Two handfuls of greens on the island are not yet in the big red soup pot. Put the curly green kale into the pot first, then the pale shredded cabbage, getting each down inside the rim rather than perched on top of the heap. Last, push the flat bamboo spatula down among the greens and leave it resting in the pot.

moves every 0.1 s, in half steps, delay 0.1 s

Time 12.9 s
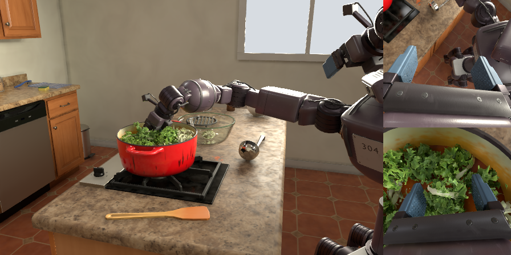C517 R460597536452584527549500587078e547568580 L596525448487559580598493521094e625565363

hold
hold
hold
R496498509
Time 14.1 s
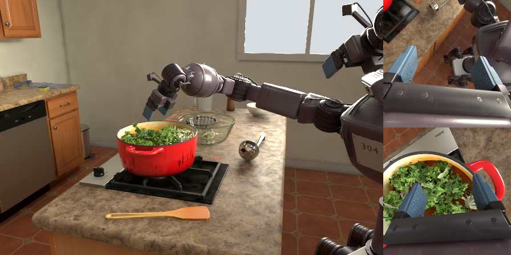C517 R467576547457584533562501578079e551560585 L595525449487559580598493521094e625565363

R560476588498534499500e546476558
R563490593498534499500e554478565
R566498595498534499500
R566500596497534497500
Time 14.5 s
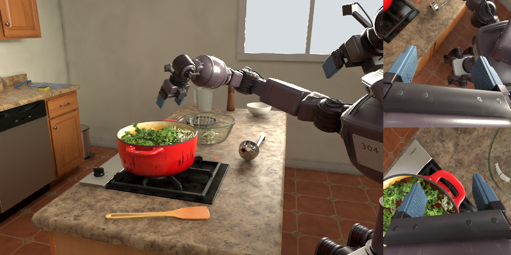C517 R480573567467585541580502561079e562555599 L595525449487559580598493521094e625565363

R566500596497532497500
R568500596498532499500
R568504596499534498500
R565512593499534496500
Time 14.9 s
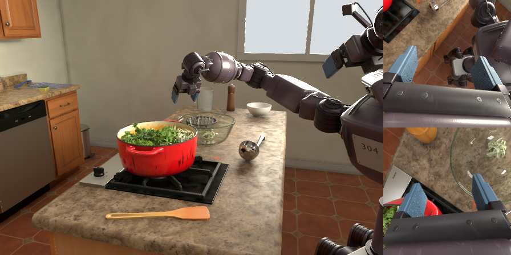C517 R495573588478586546592502539079e577551610 L595525449487559580598493521094e625565363

R562524589497534497500
R559538586498534499500
R558548582498532499500e563484527
R555560577498532499500e553490521
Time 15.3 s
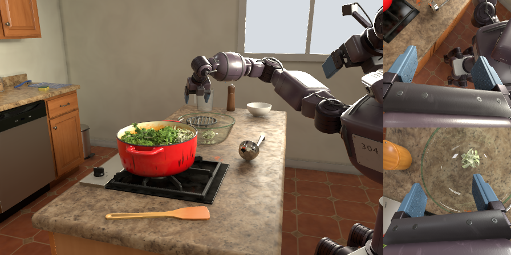C517 R508581606491587548599501516079e592546617 L595525449487559580598493521094e625565363

R551570567498534499500e543492516
R541582554498532499500
R530590538498528499500
R522590527499524498500
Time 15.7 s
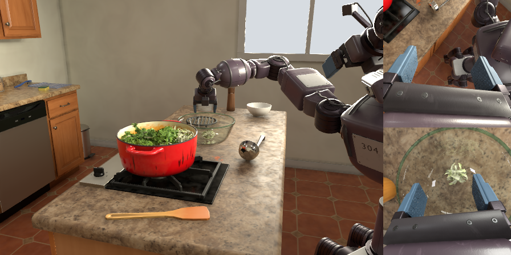C517 R517598618503588547600500492079e598544619 L595525449487559580598493521094e625565363

R513582517499516498500
R506564509500510500500
R505542503
R502522499
